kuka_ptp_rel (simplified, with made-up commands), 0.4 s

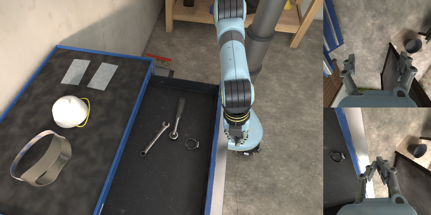R joints 37 -12 55 3 -91 8, 562 -79 106, 0 22 -98, 2 98 22, 0. L joints 50 0 57 0 -107 0, 614 241 230, 0 0 -100, 0 100 0, 104. Torso joints 645. Camera 927 -216 755, -55 -16 -82, -23 97 -3

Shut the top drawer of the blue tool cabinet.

R: PTP_REL {A1 5.58, A2 0.79, A3 -19.06, A4 2.12, A5 13.37, A6 -1.25}
L: PTP_REL {A1 -0.04, A2 0.01, A3 0.09, A4 0.01, A5 -0.04, A6 -0.01}
